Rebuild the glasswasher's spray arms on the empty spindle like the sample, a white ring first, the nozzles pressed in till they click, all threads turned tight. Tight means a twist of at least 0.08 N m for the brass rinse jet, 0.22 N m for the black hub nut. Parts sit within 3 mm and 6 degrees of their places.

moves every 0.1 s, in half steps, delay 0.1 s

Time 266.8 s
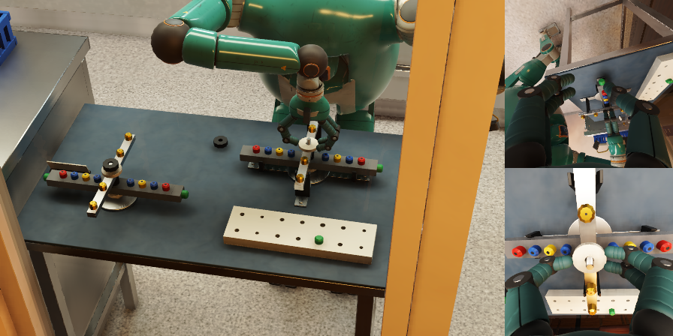C541 R519801616498600500598502478041t500469630i512528631m488528631e446733628 L588790604454588513450487414042t500530646i512471647m488472647e661728655

hold
Ri500502500m500502500
L496500499
L477498500499500498500
R500496500 L452494502498498494500
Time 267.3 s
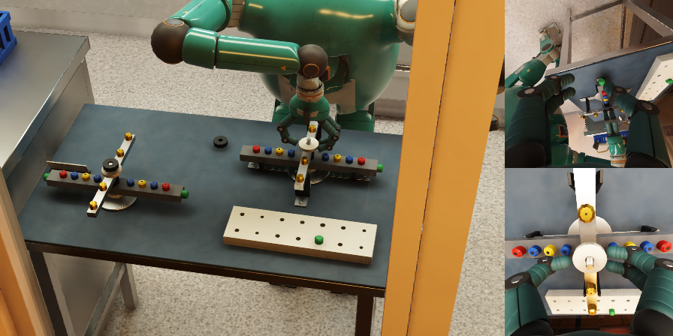C541 R519801616498600500598502478047t500467630i512531631m488531631e446733628 L587790604454588513450487414042t500530646i512471647m488472647e661729654

R500472500 L425494503497498492500
R497448499e498466511 L403496502499498490500
R483436495 L393498504499498490500e456552388
R463436492 L391498504497498491500e439546386
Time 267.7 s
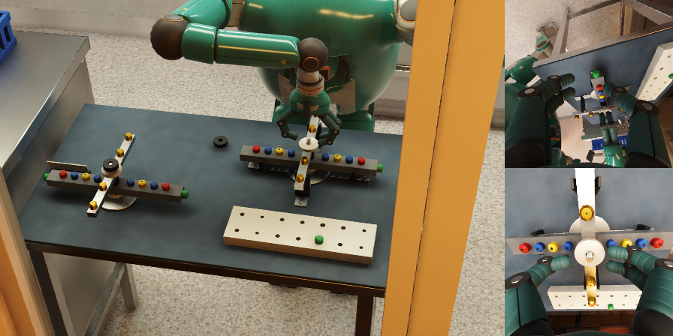C541 R519794616498600500598502478047t500467630i512531631m488531631e445728630 L570789604459591512451489414042t500530646i512471647m488472647e656738635

R433448485 L394500508496498489500e425538391
R409464481 L394500512496498489500e410528396
R393478480 L395500520497498491500
R391486479 L397500528499498490500
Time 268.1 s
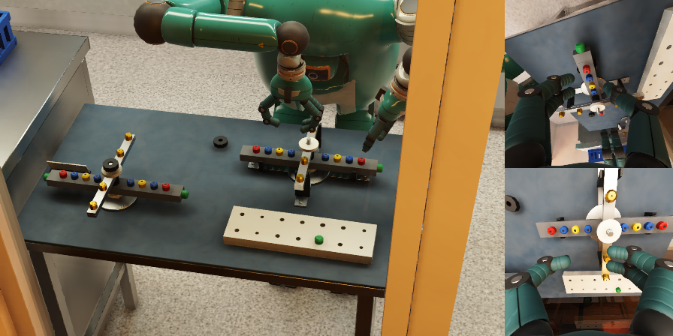C541 R503784612499600500598501478047t500467630i512531631m488531631e431726639 L547789607467594509450491414042t500530646i512471647m488472647e637745613

R393490478 L399498533499498490500
R390494477 L399498540497498491500
R390496477e445508553 L401500543497498491500e373486454
R392498477e451506553 L403500545497498491500e372480469
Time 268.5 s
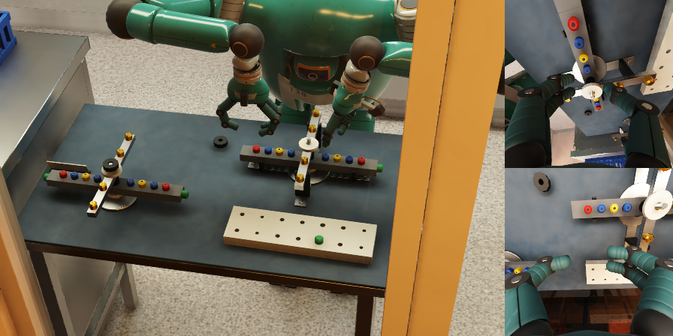C541 R480782607499600500598501478047t500467630i512531631m488531631e416729650 L526788614474596507451493413042t500530646i512471647m488472647e611744599

R393500478e458510549 L404500547497498491500
R390500477e465510544 L404502547499498490500
R392500477e470510540 L404504547499498490500
R395500478e475508537 L404506547497500491500
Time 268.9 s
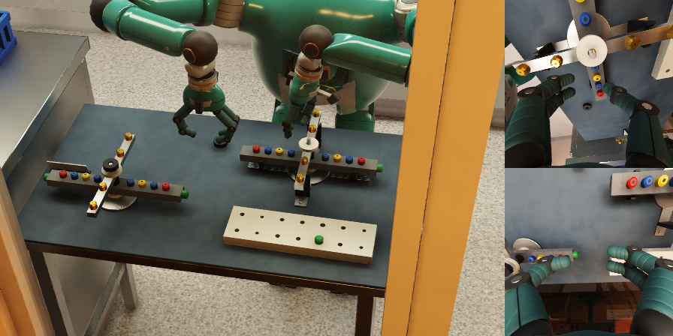C541 R456782602499600500598501478047t500467630i512531631m488531631e408731660 L505789624483598505452496413042t500530646i512471647m488472647e583740597

R393502478 L407510548497500491500
R395502480 L407514548497498491500
R411504483 L406518546497498491500
R436504487 L408526545497498491500
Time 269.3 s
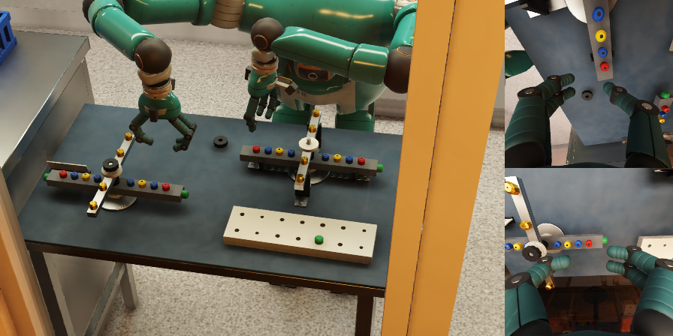C541 R434782597499600500598501478047t500467630i512531631m488531631e404733666 L485792634491600503452498412042t500530646i512471647m488472647e556739603

R466504493 L415538543497498491500
L426550537497498492500
L449550524498500494500
R502498499 L474544511499500496500
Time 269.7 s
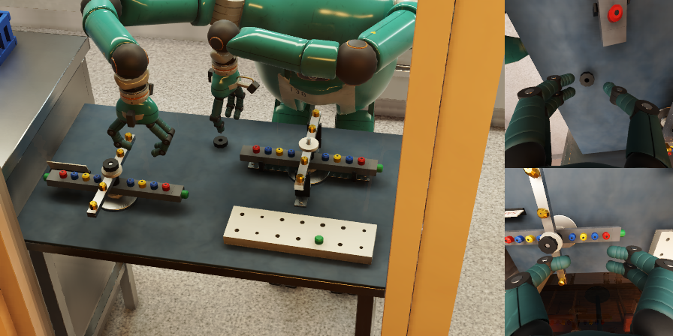C541 R427783596498600500598502478047t500467630i512531631m488531631e404734666 L468801643498600501453500412042t500530646i512471647m488472647e537742614

L491530503
L496518501500500500500
L500508500
L500504500
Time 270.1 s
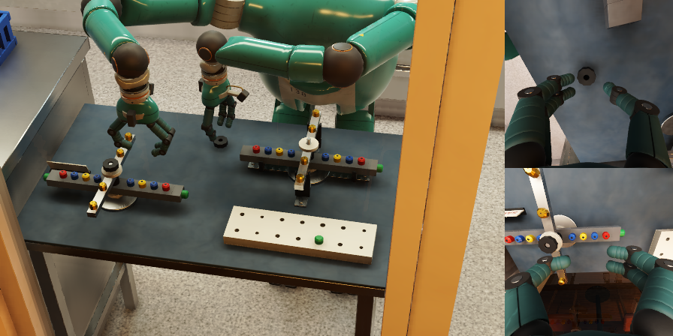C541 R427782596498600500598502478047t500467630i512531631m488531631e404734666 L466806644500600500453500412042t500530646i512471647m488472647e536745615

hold
hold
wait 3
L501518504
L503534508
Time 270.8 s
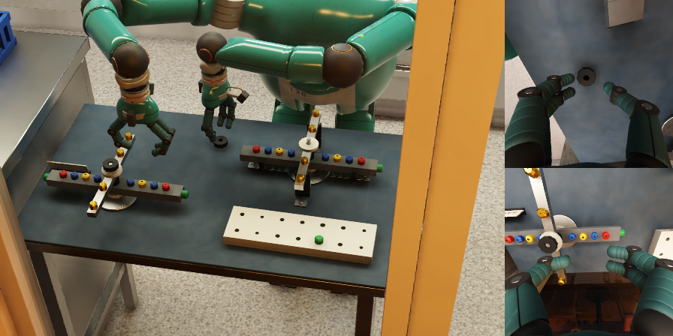C541 R427782596498600500598502478047t500467630i512531631m488531631e404734666 L466807644499600500453500412042t500530646i512471647m488472647e536746615

L504542505
L501536502t500495500i500504500m500505500
L500524500i500505500m500506500
L499512498t500494500i500505500
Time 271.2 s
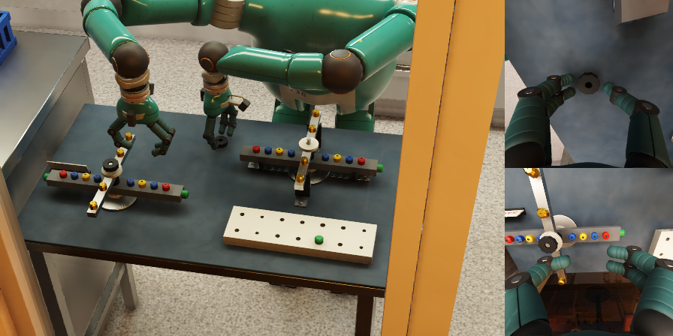C541 R427782596498600500598502478047t500467630i512531631m488531631e404734666 L466815645500600500453500412038t500528646i512473647m488474647e535750614

Lt500494500i500505500m500506500
L500502500t500494500i500505500m500506500
Lt500499500i500505500m500501500
Lt500495498i500503499m500504498
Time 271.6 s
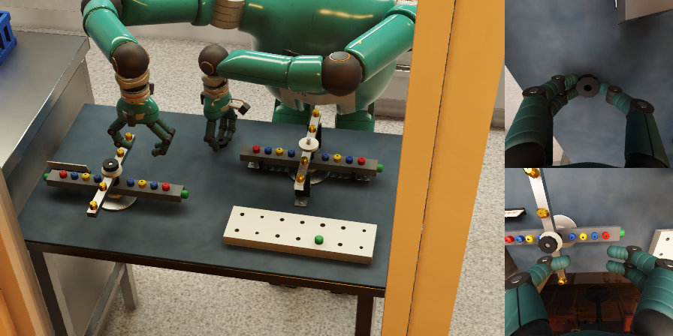C541 R427782596498600500598502478047t500467630i512531631m488531631e404734666 L466816644500600500453500412028t500523646i512477647m488479647e535750614

Lt500486495i500509497m500510496
Lt500478491i500514495m500516494
L500496500t500478491i500516494m500517494
L500482500499498498500t500478491i500517494
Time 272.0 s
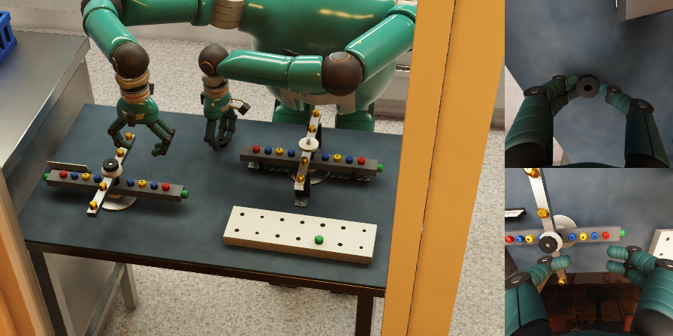C541 R427782596498600500598502478047t500467630i512531631m488531631e404734666 L466816644500600500453500412026t500521645i512478647m488480646e535750614

L502460499499494498500
L507434495500484500500
L516414492500476500500
L534410482500470500500
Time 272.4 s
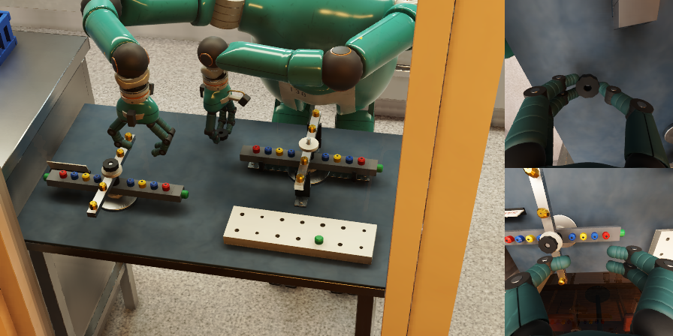C541 R427782596498600500598502478047t500467630i512531631m488531631e404734666 L467805644500600500460500408025t500521645i512478646m488480646e537743614

L550416474500468500500
L568434463500468500500
L582452456500468500500
L589472452500468500500
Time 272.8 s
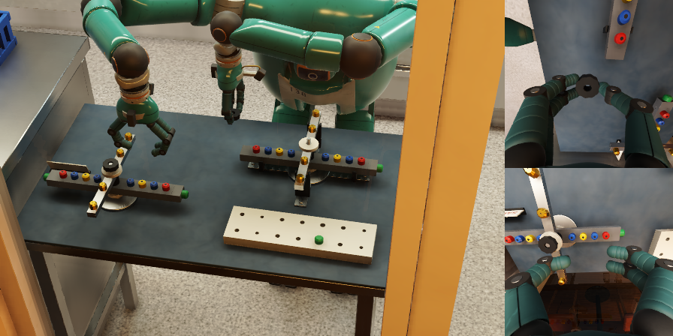C541 R427782596498600500598502478047t500467630i512531631m488531631e404734666 L479789638499600500483500402025t500521645i512478646m488480646e551734607

L592486448499468498500
L592494448501468497500
L594498448502468499500
L593502450500470500500
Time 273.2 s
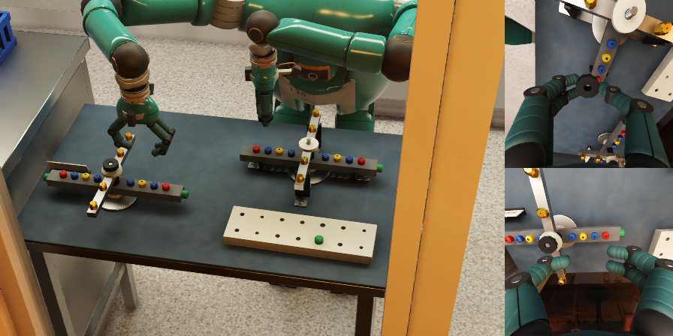C541 R427782596498600500598502478047t500467630i512531631m488531631e404734666 L499786627500600500507500400025t500521645i512478646m488480646e572733599

L589502452499470498500
L570502463499476498500
L548504473500482500500
L526506484
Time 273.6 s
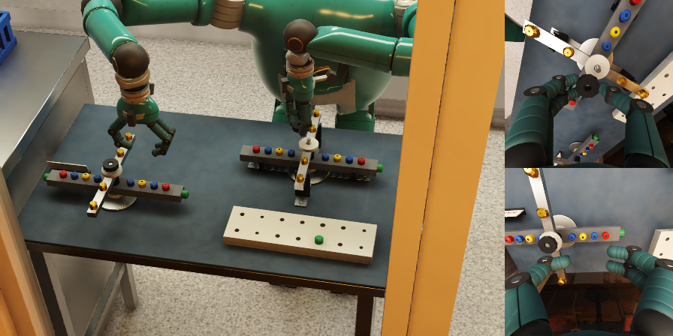C541 R428782596498600500598502478047t500467630i512531631m488531631e404734666 L516787618499600500526500403025t500521645i512478646m488480646e590734598

L513506493501496497500
L504506499
Le501492502
hold
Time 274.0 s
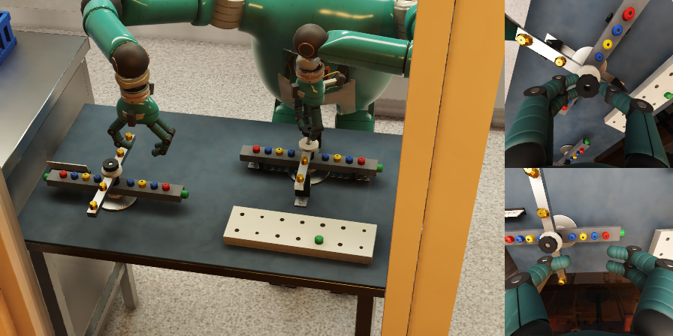C541 R427782596498600500598502478047t500467630i512531631m488531631e404734666 L518788616500600500529500404025t500521645i512478646m488480646e591734598

hold
hold
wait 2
L499506498
L497512497
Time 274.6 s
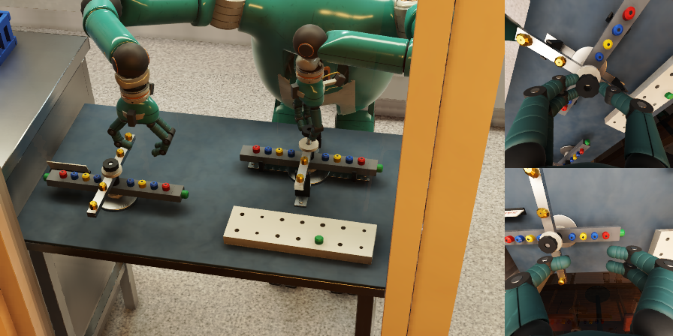C541 R427782596498600500598502478047t500467630i512531631m488531631e404734666 L518788616500600500529500404025t500521645i512478646m488480646e591734598

L497514497501500502500
L499512498
L500512500
L500512500498508501500
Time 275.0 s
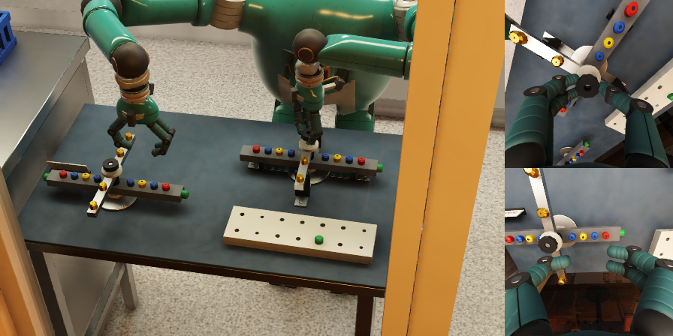C541 R427782596498600500598502478047t500467630i512531631m488531631e404734666 L518791615499600500529501404025t500521645i512478646m488480646e592735598

L500508500500544500500
L500502500500582500500
L498500501500602500500
L500498500497606499500
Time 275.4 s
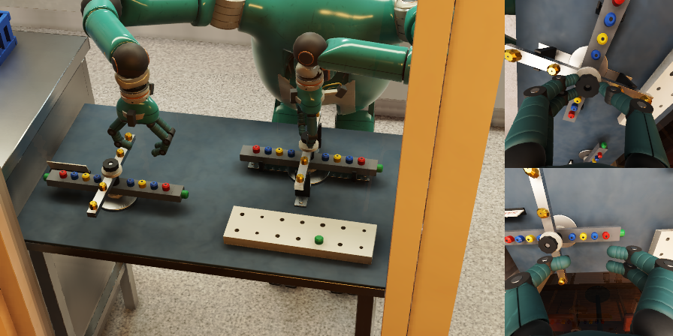C541 R427783596498600500598502478047t500467630i512531631m488531631e404734666 L518792616499600500489500401025t500521645i512478646m488480646e591739597

L500498500497606499500
L500498500500606500500
L500498500500604500500e497510499
L500498500500606500500
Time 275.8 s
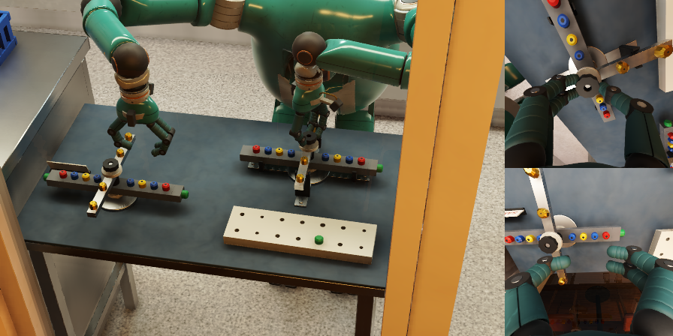C541 R427782596498600500598502478047t500467630i512531631m488531631e404734666 L518792616500600501423500437025t500521645i512478646m488480646e590742596

L500498500498606501500
L500498500498606501500
L499498498500606500500
L501498497500606500500
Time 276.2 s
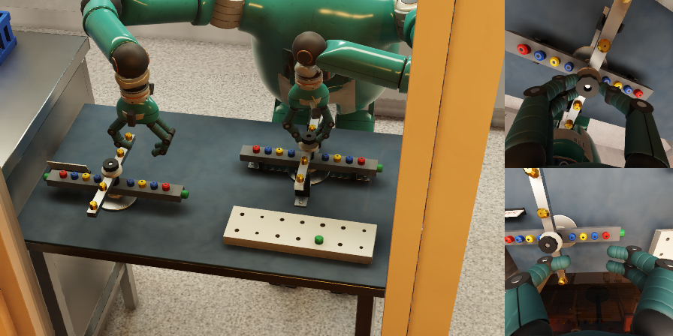C541 R427782596498600500598502478047t500467630i512531631m488531631e404733666 L518792616500600500400500509025t500521645i512478646m488480646e590745596

L501498497500606500500e502504499
L499500498498606501500
L499498498498606501500
L499498498500606500500
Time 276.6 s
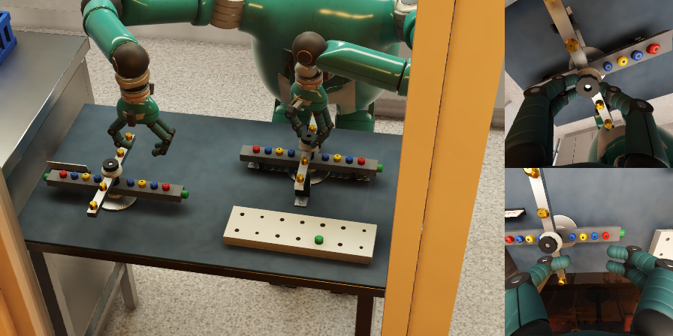C541 R428782596498600500598502478047t500467630i512531631m488531631e404734666 L518792616500600500435500576025t500521645i512478646m488480646e589747595

L499498498500606500500e503494501
L499498498500602500500e507480502
L499498498500576500500
L497498499500552500500
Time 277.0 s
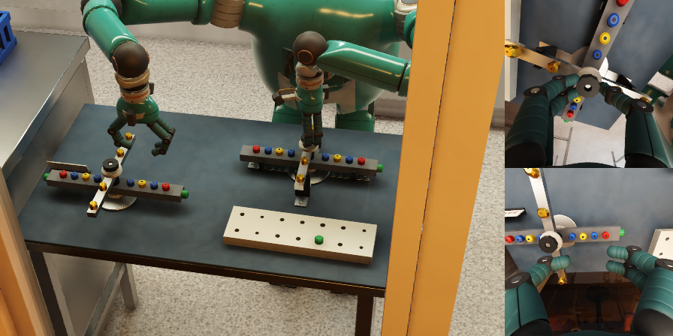C541 R428783596498600500598502478047t500467630i512531631m488531631e404734666 L518792616500600500504500600025t500522645i512479646m488480646e590746596

L497498499500538500500
L497498499500536500500
L497498499500536500500
L497498499501538502500
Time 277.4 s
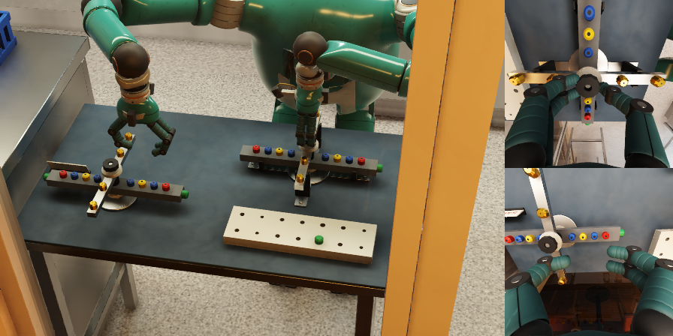C541 R428782596498600500598502478047t500467630i512531631m488531631e404733666 L518792616500600500533500594025t500522645i512479646m488480646e590747596

L497498499501562502500
L497498499500590500500e502498499
L497498499500604500500e503484501
L497498499500606500500t500484494i500513495m500512496
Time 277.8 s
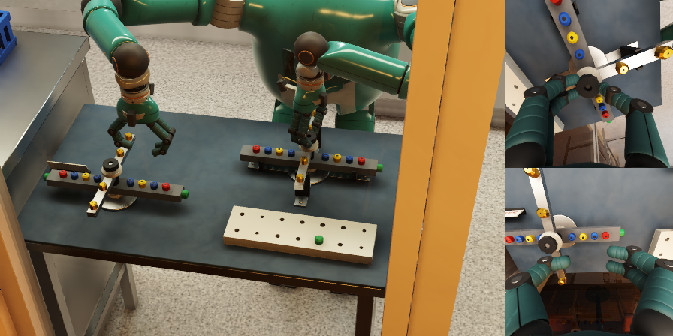C541 R428783596498600500598502478047t500467630i512531631m488531631e404734666 L518792616500600500576500565025t500522645i512479646m488480646e590747596

L497498499500606500500t500494499i500505499m500504499e502500499
L497500499500600500500t500501500i500499500m500499500
L498500501500562500500t500502500i500498500m500498500
L500500500500516500500t500502499i500496500m500496500
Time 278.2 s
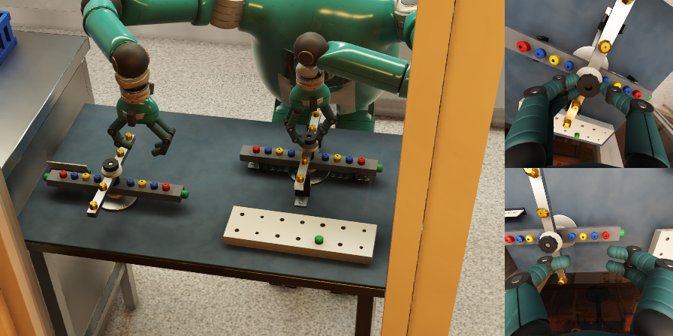C541 R427782596498600500598502478047t500467630i512531631m488531631e404733666 L518792616500600500600500499028t500524646i512478647m488480647e590748595

L500500500500460500500t500503499i500496500m500495500
L501500502500414500500i500497500
L499500503500392500500t500502500m500498500e501482502
L500500500500390500500m500498500
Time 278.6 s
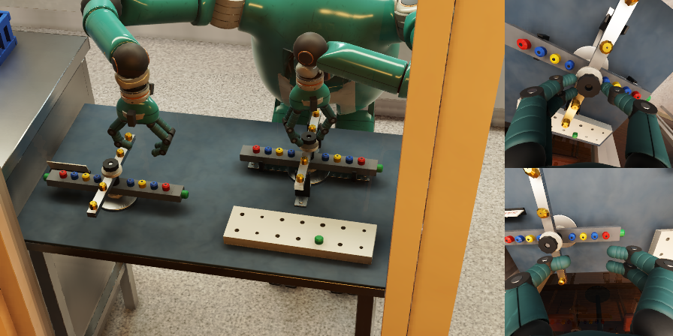C541 R427783596498600500598502478047t500467630i512531631m488531631e404733666 L518792616499600500593500536036t500527645i512474647m488475647e590746596

L500498500500390500500
L500500500501388502500
L500500500500388500500e505480502
L500500500500390500500
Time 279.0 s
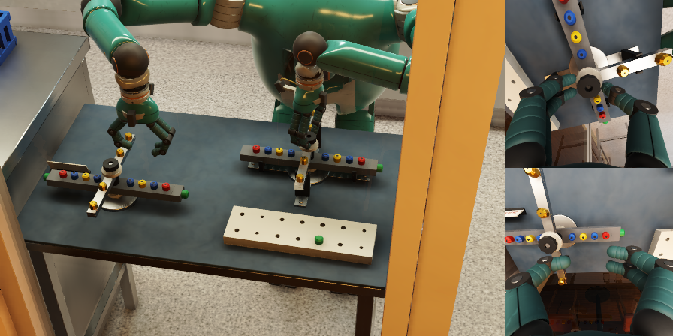C541 R427782596498600500598502478047t500467630i512531631m488531631e404733666 L518792616499600500538500593037t500527645i512473647m488474647e591743596

L498498501500390500500
L498500501500390500500t500501500
L498500501500388500500
L500500500501388502500e504480505
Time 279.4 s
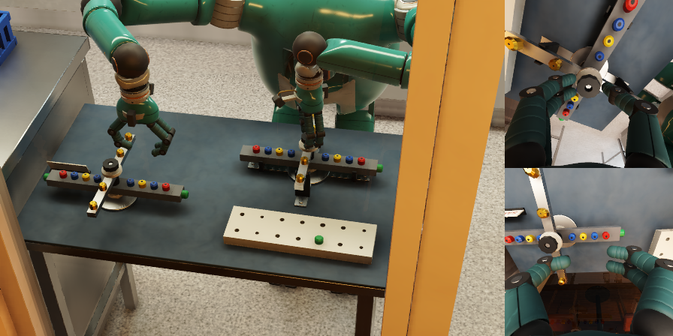C541 R427783596498600500598502478047t500467630i512531631m488531631e404733666 L518792616500600500459500591037t500528645i512473647m488473647e591740597

Re501500497 L499498498501388502500
L500500500500388500500
L499498498500390500500
L500502500500390500500
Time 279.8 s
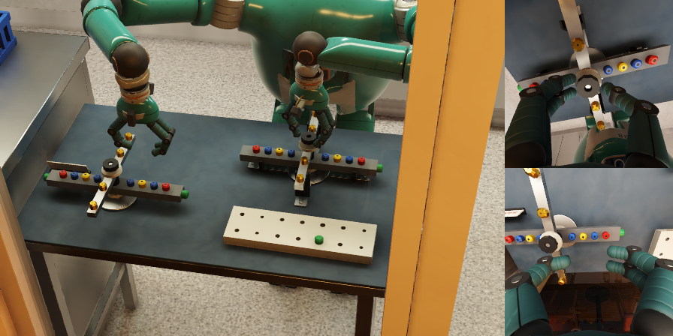C541 R428782596498600500598502478047t500467630i512531631m488531631e404733666 L518792616499600500405499532038t500528645i512473647m488473647e591736597

L499500498500388500500
L500500500500390500500
L500500500500388500500e502478506
L502500499500388500500
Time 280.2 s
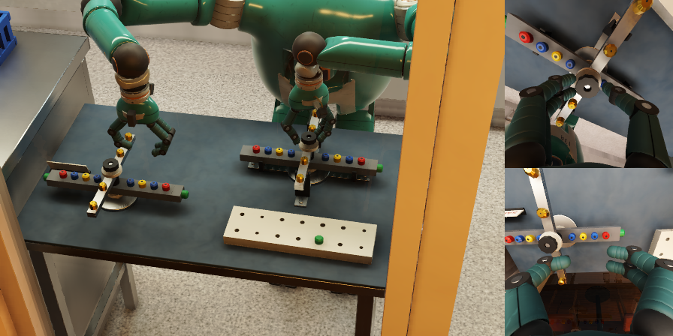C541 R427782596498600500598502478047t500467630i512531631m488531631e404733666 L518792616499600500412499453038t500528645i512473647m488473647e591732598

L500498500501388502500
L500498500501388502500e503476508
L502500499500390500500
L502500499500390500500
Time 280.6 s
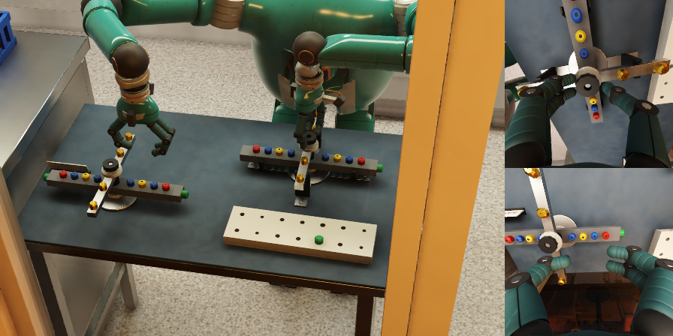C541 R427782596498600500598502478047t500467630i512531631m488531631e404733666 L518792616499600500475500403038t500528645i512473647m488473647e592727600

L500500500502390499500
L500500500500388500500t500496500i500504500m500504500
L500500500500388500500i500505500m500505500e499476509
L501500502501398502500t500496500i500505500m500505500
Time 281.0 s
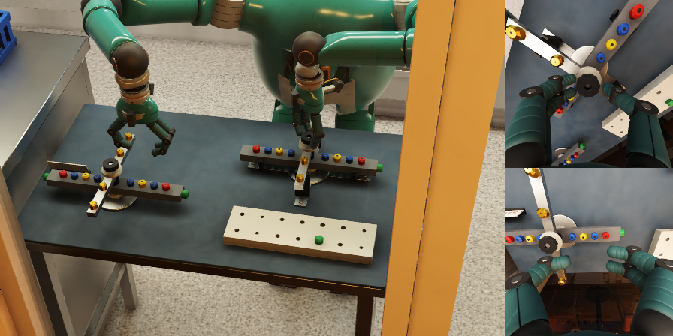C541 R427783596498600500598502478047t500467630i512531631m488531631e404733666 L518792616500600500553500415035t500527645i512475647m488475647e591723601

L500498500501436502500t500496500i500505500m500505500
L502500499500476500500t500501500i500505500m500505500
L500500500i500501500m500505500
Lt500496499i500504499m500503499
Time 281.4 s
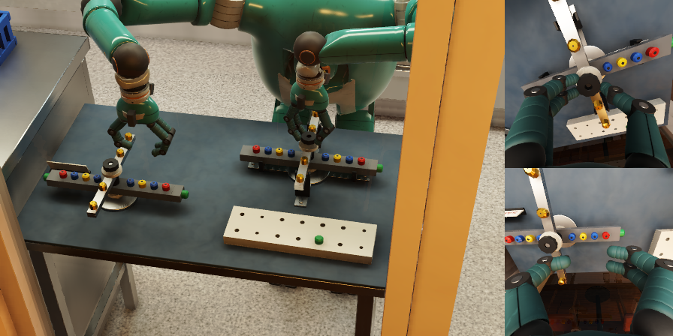C541 R427782596498600500598502478047t500467630i512531631m488531631e404733666 L518792616499600500581500442030t500525646i512478647m488479647e592722602

L500500500500508500500t500486496i500509497m500508497
L502500499500544500500t500479493i500514495m500513495
L500500500500584500500t500484495i500512496m500510496
L500500500500606500500i500513496m500511496e500518494
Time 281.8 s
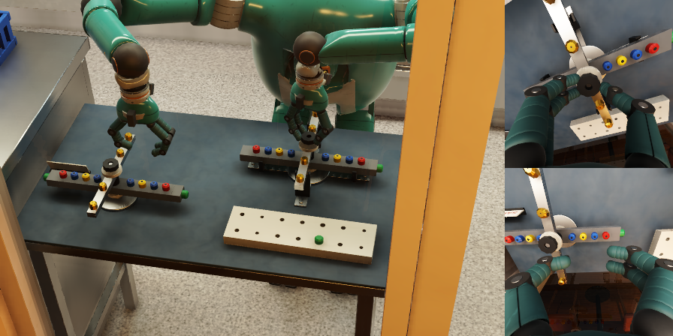C541 R427783596498600500598502478047t500467630i512531631m488531631e404733666 L518792616499600500567500426026t500523645i512479647m488481646e592724601

R500500500 L500500500500610500500t500483494i500515495m500513496
L500500500499610498500t500485495i500513496m500511497
L500500500499610498500t500484494i500514495m500512496
L500500500500612500500t500485495i500513496m500511496e498518494
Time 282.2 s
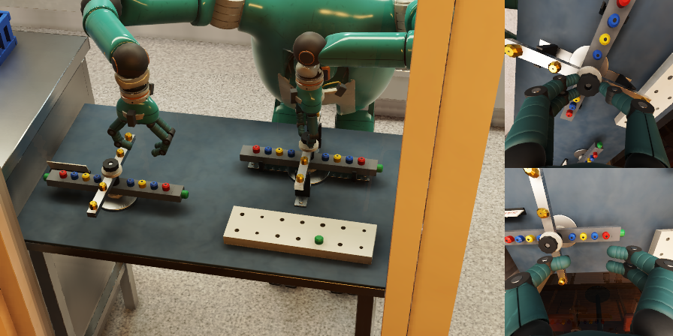C541 R427783596498600500598502478047t500467630i512531631m488531631e404733666 L518792616500600500493500400026t500523645i512479647m488481647e591729599

L500500500498610501500
L499500498498610501500i500514495m500512496
L499500498500610500500t500482493i500516494m500514495
L499500498500610500500t500480492i500517494m500515494e499514496
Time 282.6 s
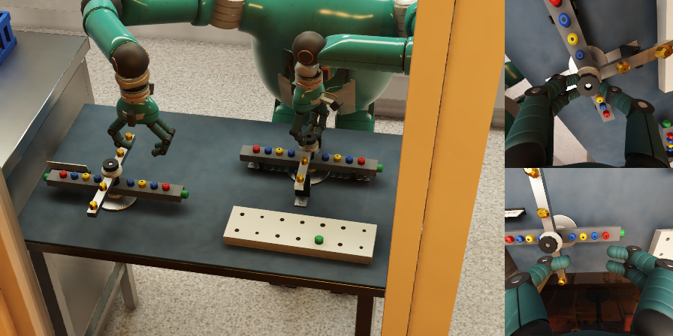C541 R427782596498600500598502478047t500467630i512531631m488531631e404733666 L518792616500600500423500436026t500523645i512479647m488481646e591733598

L499500498498612501500t500479492i500518494m500516494
L499500498498610501500
L499500498500610500500
L499500498500608500500
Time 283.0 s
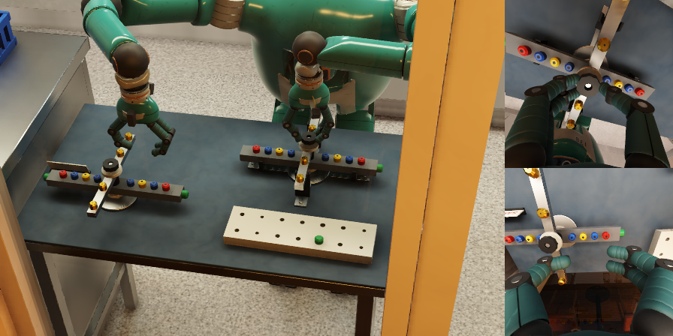C541 R427782596498600500598502478047t500467630i512531631m488531631e404733666 L518792616500600500401500512025t500522645i512479647m488481646e591736597

L499500498500610500500e501510497
L499500498498610501500
L497500497498610501500
L497500499500610500500
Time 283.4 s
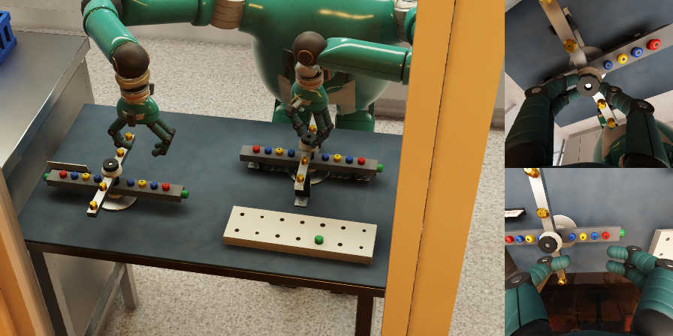C541 R428782596498600500598502478047t500467630i512531631m488531631e404734666 L518792616500600500441500580025t500522645i512479647m488481646e591740597

L497500499500608500500
L497500499501610502500
L497500499501612502500e497514499
L497500499500612500500
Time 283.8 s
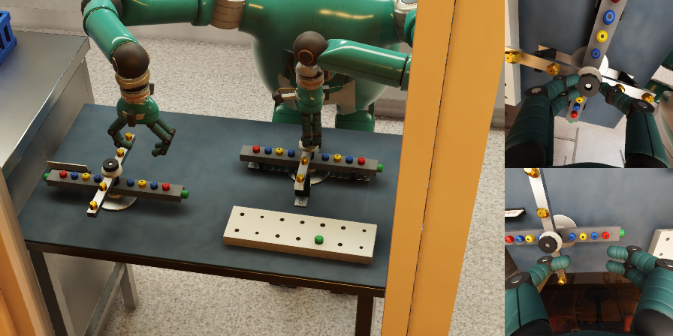C541 R428782596498600500598502478047t500467630i512531631m488531631e404733666 L518792616499600500516500599025t500522645i512479647m488481646e591743596

L497500499500612500500
L498500501500610500500
L498500501500610500500t500484494i500514495m500512496e497508499
L498500501500610500500t500495499i500505499m500504499
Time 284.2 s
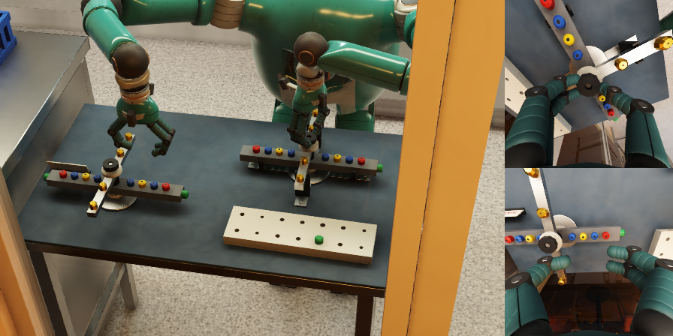C541 R427783596498600500598502478047t500467630i512531631m488531631e404733666 L518792616499600500583500556025t500522645i512479647m488481646e590746596

L498500501500604500500t500501500i500499500m500499500
L498500501500566500500t500502500i500498500m500498500
L499500503500518500500t500503500i500497500m500497500
L501500502500458500500t500504500i500496500m500496500
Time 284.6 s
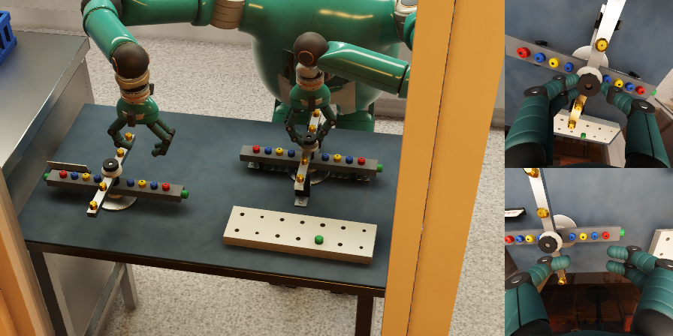C541 R427783596498600500598502478047t500467630i512531631m488531631e404734666 L518792616499600500600501501030t500525646i512477647m488479647e590748595

L500500500500414500500
L500500500500394500500i500497500m500496500e501484502
L498500501500390500500t500499500m500497500
L500500500500390500500t500499500
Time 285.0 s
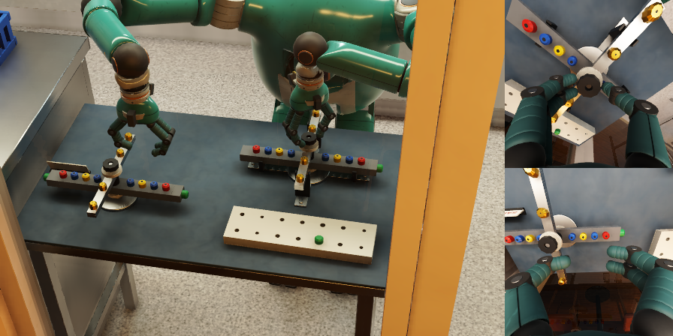C541 R427783596498600500598502478047t500467630i512531631m488531631e404734666 L518792616500600500581500558037t500529646i512474647m488475647e590746596

L500500500501388502500e505484502
L500500500501388502500m500499500
L498500501500388500500
L498500501500388500500e499484503
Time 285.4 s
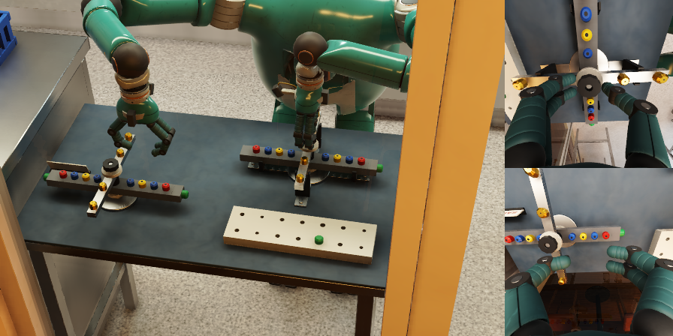C541 R427782596498600500598502478047t500467630i512531631m488531631e404734666 L518792616499600500513500599037t500528646i512473647m488474647e591743596

L498500501500388500500
L500500500501388502500e502480506
L500500500500388500500
L499498498500390500500
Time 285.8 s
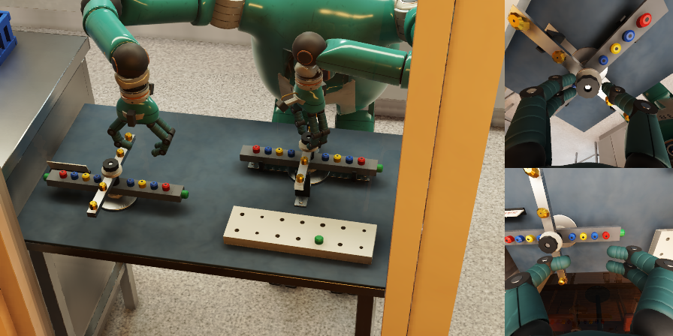C541 R427783596498600500598502478047t500467630i512531631m488531631e404733666 L518792616499600500436500577038t500528646i512473647m488473647e591738597

L499500498501390502500
L499500498501388502500e502478506
L500500500500388500500
L500500500500390500500
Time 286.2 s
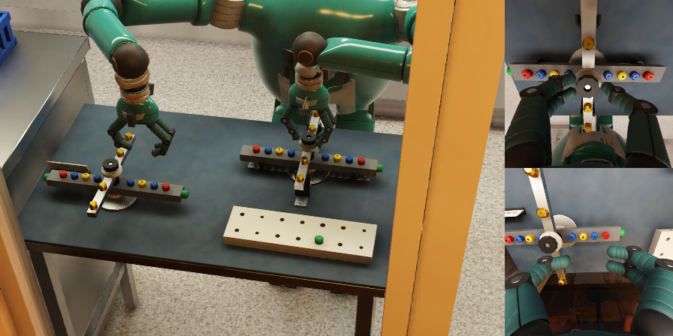C541 R427783596498600500598502478047t500467630i512531631m488531631e404733666 L517792616499600500401499516038t500528646i512473647m488473647e591736597

L500500500502390499500
L502500499502388499500
L502500499500388500500e502480506
L500500500498390501500
